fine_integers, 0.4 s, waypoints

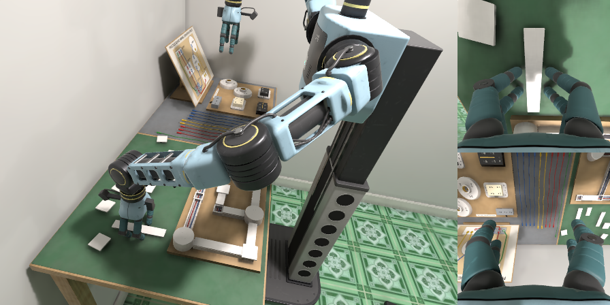R 390 -265 361, 0 0 -100, 0 100 0, 112, tips 19 -66 131, 19 66 131, -19 66 131, -19 -66 131. L 512 361 15, 0 0 -100, 0 -100 0, 34, tips 18 25 131, 19 -25 131, -19 -25 131, -19 25 131. Base. Camera 261 776 658, 6 -79 -62, -98 -15 10
38960,-26470,36098,-11,-31410,-18,11170,1858,-6586,13115,1857,6571,13121,-1857,6571,13121,-1857,-6570,13121,51231,36055,1484,-31409,-78,-53,3400,1844,2473,13129,1857,-2547,13100,-1857,-2530,13094,-1857,2523,13105,0,0,0

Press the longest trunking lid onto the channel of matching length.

39012,-26442,36082,-19,-31413,-18,11170,1858,-6583,13117,1857,6567,13122,-1857,6567,13122,-1857,-6567,13123,51220,36113,1299,-31428,163,50,2060,1839,1826,13131,1857,-1944,13100,-1857,-1928,13094,-1857,2024,13105,48,-12,-1
